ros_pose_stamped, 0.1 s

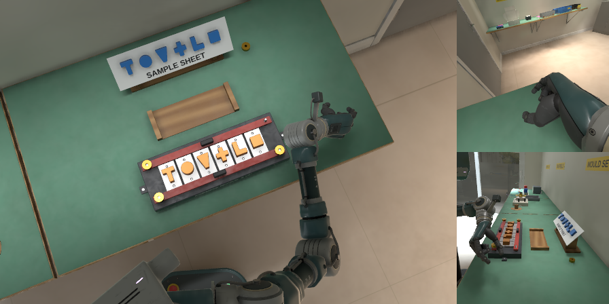R 599 -471 125, 68 -19 -71, -28 -96 -1, 31, tips 15 15 124, 15 78 125, 6 43 74, -10 40 66, -22 39 60. Base. Camera 105 -114 1485, 27 -2 -96, -7 -100 0
pose: {position: {x: 0.5988, y: -0.4706, z: 0.1248}, orientation: {x: 0.914, y: -0.134, z: 0.379, w: 0.051}}
gripper: {position: 0.0307}
thumb: {thumb_x: 0.0150, thumb_y: 0.0151, thumb_z: 0.1241}
index: {index_x: 0.0151, index_y: 0.0782, index_z: 0.1251}
middle: {middle_x: 0.0065, middle_y: 0.0435, middle_z: 0.0738}
ring: {ring_x: -0.0101, ring_y: 0.0404, ring_z: 0.0658}
little: {little_x: -0.0216, little_y: 0.0393, little_z: 0.0597}
base: {forward: 0.0000, left: 0.0000, turn_left: 0.000}

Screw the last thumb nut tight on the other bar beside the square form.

pose: {position: {x: 0.5990, y: -0.4702, z: 0.1248}, orientation: {x: 0.914, y: -0.133, z: 0.379, w: 0.051}}
thumb: {thumb_x: 0.0157, thumb_y: 0.0146, thumb_z: 0.1242}
index: {index_x: 0.0151, index_y: 0.0781, index_z: 0.1251}
middle: {middle_x: 0.0065, middle_y: 0.0435, middle_z: 0.0739}
ring: {ring_x: -0.0101, ring_y: 0.0404, ring_z: 0.0657}
little: {little_x: -0.0213, little_y: 0.0394, little_z: 0.0596}
base: {forward: 0.0271, left: -0.0438, turn_left: -0.002}
